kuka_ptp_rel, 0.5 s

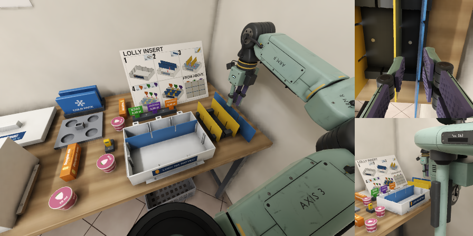R joints 73 109 -79 85 -71 102 -6, 704 -247 121, -1 1 -100, 38 -93 -1, 24. Torso joints 592. Base. Head -1 44. Camera 238 -1 475, 72 -1 -70, -2 -100 0

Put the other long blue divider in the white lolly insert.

PTP_REL {A1 0.10, A2 -0.43, A3 -0.90, A4 -0.45, A5 -0.83, A6 -0.80, A7 1.31}
